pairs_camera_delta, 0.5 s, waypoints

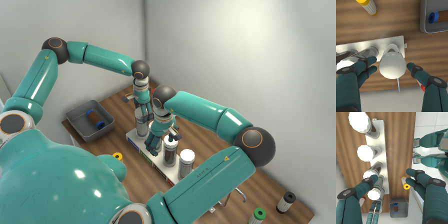R -20 114 1017, -4 68 74, -74 47 -48, 61, tips 0 -40 146, 12 38 147, -12 38 147. L -113 2 1248, -4 67 74, -51 -65 56, 66, tips 0 42 146, 12 -41 147, -12 -41 147. Base. Camera 1128, 4 -68 -73

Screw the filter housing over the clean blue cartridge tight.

R: position x=+0 y=+0 z=+0 grip=+1 thumb thumb_x=+0 thumb_y=+0 thumb_z=+0 index index_x=+0 index_y=+0 index_z=+0 middle middle_x=+0 middle_y=+0 middle_z=+0 | L: position x=+0 y=+0 z=+0 rotation rx=+1.6 ry=-25.2 rz=-28.1 thumb thumb_x=+0 thumb_y=+0 thumb_z=+0 index index_x=+0 index_y=+0 index_z=+0 middle middle_x=+0 middle_y=+0 middle_z=+0 | base forward=+0 left=+0 turn_left=+0.0
